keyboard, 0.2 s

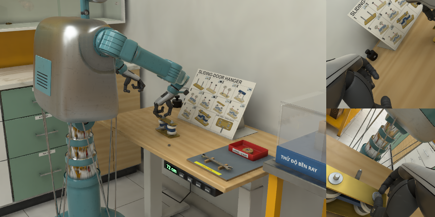R -2 680 1968, 1 100 0, -97 1 -25, 2, tips 17 33 106, 18 57 108, 7 43 68. L -161 607 2175, 0 100 0, -96 0 -29, 27, tips 16 -18 106, 17 -76 107, 6 -44 74. Base. Camera 749, 0 31 95, 100 0 0

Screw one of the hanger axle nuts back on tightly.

R> d1 w1 e25 x2
